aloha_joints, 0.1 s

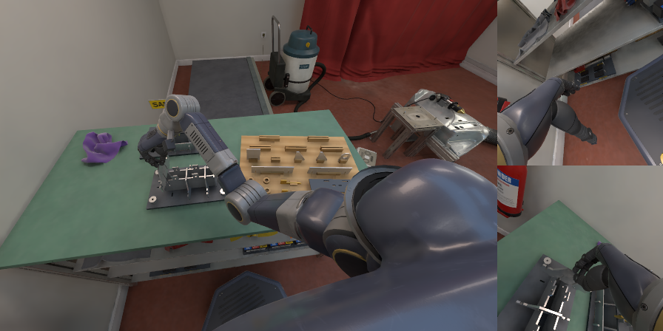R joints -20 51 7 65 28 -89 -47, 580 55 1024, 3 9 -100, 38 92 10, 0, tips 15 40 124, 24 53 125, 5 54 125, -10 43 56, -22 42 51. L joints -26 -31 8 37 17 30 4, 92 272 522, 0 0 -100, -100 0 0, 96, tips 15 12 123, 21 -106 124, 4 -106 125, -13 -107 122, -28 -104 102. Torso joints 651. Base. Head -28 52. Camera 99 -34 1505, 54 -29 -79, -47 -88 0
[-0.455, -0.548, 0.133, 0.644, 0.291, 0.530, 0.065, 1.00, 0.015, 0.012, 0.123, 0.021, -0.106, 0.124, 0.004, -0.106, 0.125, -0.013, -0.107, 0.122, -0.028, -0.104, 0.102, -0.346, 0.898, 0.114, 1.138, 0.487, -1.546, -0.816, 0.00, 0.015, 0.040, 0.124, 0.024, 0.053, 0.125, 0.005, 0.054, 0.125, -0.010, 0.043, 0.056, -0.022, 0.042, 0.051, 0.651, 0.000, 0.000, 0.000, -0.489, 0.914]

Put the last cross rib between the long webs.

[-0.455, -0.548, 0.133, 0.644, 0.291, 0.531, 0.065, 1.00, 0.015, 0.012, 0.123, 0.021, -0.106, 0.124, 0.004, -0.106, 0.125, -0.013, -0.107, 0.122, -0.028, -0.104, 0.102, -0.347, 0.888, 0.113, 1.139, 0.488, -1.537, -0.821, 0.00, 0.019, 0.062, 0.114, 0.021, 0.041, 0.120, 0.005, 0.043, 0.119, -0.010, 0.042, 0.056, -0.021, 0.041, 0.051, 0.651, 0.000, 0.000, 0.000, -0.487, 0.914]
